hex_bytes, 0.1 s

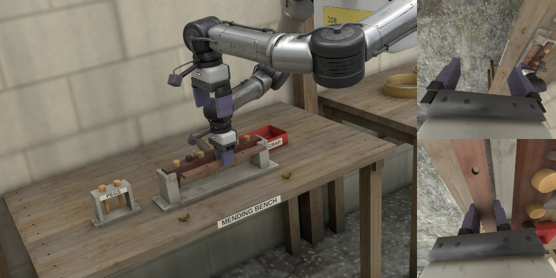R -40 738 1540, 0 100 0, -50 0 87, 29. L -42 425 1187, 0 100 0, -50 0 87, 94. Base. Camera 862, -5 39 92, 99 13 0

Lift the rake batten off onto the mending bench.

7FC766905800800800FFF800800800800800800000800800800
